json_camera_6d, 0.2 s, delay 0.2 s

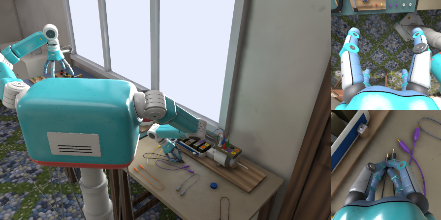R 77 277 1577, 63 74 24, -70 68 -25, 7, tips 0 -7 124, 11 0 123, 0 14 121, -13 0 122. L -567 -199 1465, -1 86 51, 100 4 -4, 126, tips 0 73 123, 73 0 123, 0 -73 123, -73 0 123. Base. Camera 1046, 2 -86 -50
{"right": {"position": [0.077, 0.277, 1.577], "rotation": [0.344, 0.013, -0.939, -0.695, 0.675, -0.246], "gripper": 0.007, "thumb": [0.000, -0.007, 0.124], "index": [0.011, 0.000, 0.123], "middle": [0.000, 0.014, 0.121], "ring": [-0.013, 0.000, 0.122]}, "left": {"position": [-0.567, -0.199, 1.465], "rotation": [0.053, -0.505, 0.861, 0.999, 0.039, -0.038], "gripper": 0.126, "thumb": [0.000, 0.073, 0.123], "index": [0.073, 0.000, 0.123], "middle": [0.000, -0.073, 0.123], "ring": [-0.073, 0.000, 0.123]}, "base": [0.000, 0.000, 0.000]}

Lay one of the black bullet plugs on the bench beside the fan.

{"right": {"position": [0.079, 0.282, 1.578], "rotation": [0.343, 0.010, -0.939, -0.694, 0.677, -0.246], "gripper": 0.000, "thumb": [0.000, 0.001, 0.120], "index": [0.001, 0.000, 0.119], "middle": [0.000, 0.010, 0.120], "ring": [-0.007, 0.000, 0.120]}, "left": {"position": [-0.566, -0.199, 1.465], "rotation": [0.053, -0.504, 0.862, 0.998, 0.040, -0.038], "gripper": 0.126, "thumb": [0.000, 0.073, 0.123], "index": [0.073, 0.000, 0.123], "middle": [0.000, -0.073, 0.123], "ring": [-0.073, 0.000, 0.123]}, "base": [0.000, 0.000, 0.000]}
